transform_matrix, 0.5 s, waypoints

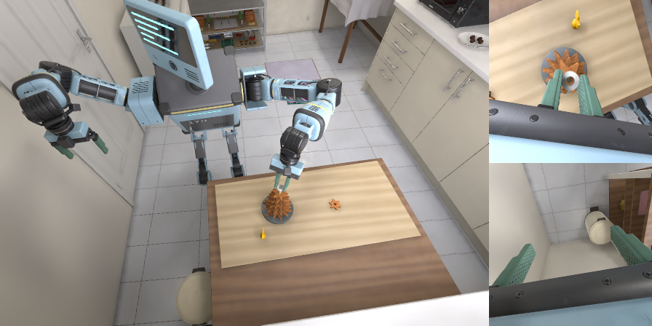R 392 -407 1152, 0 0 -100, 0 100 0, 110. L 558 259 984, 29 -23 -93, -59 -80 1, 24. Base. Camera 973 90 1769, -57 5 -82, 16 99 -5
right matrix: -1.000 0.000 0.001 0.392 0.000 1.000 0.000 -0.407 -0.001 0.000 -1.000 1.152; gripper: 0.110
left matrix: 0.748 -0.595 0.295 0.558 -0.550 -0.804 -0.226 0.259 0.372 0.007 -0.928 0.984; gripper: 0.024
base: 0.000 0.000 0.000

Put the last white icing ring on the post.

left matrix: 0.748 -0.595 0.295 0.557 -0.550 -0.804 -0.226 0.258 0.372 0.007 -0.928 0.966; gripper: 0.022
